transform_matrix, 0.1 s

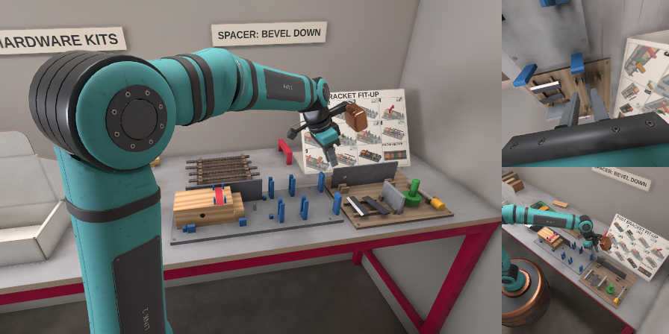R 749 37 110, 32 -23 -92, 58 81 0, 22. Camera 40 -315 510, 62 62 -49, 70 -72 -2
matrix: -0.748 0.582 0.319 0.749 0.537 0.813 -0.225 0.037 -0.390 0.003 -0.921 0.110; gripper: 0.022

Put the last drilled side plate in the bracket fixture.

matrix: -0.745 0.583 0.324 0.805 0.536 0.813 -0.229 0.000 -0.397 0.003 -0.918 0.110
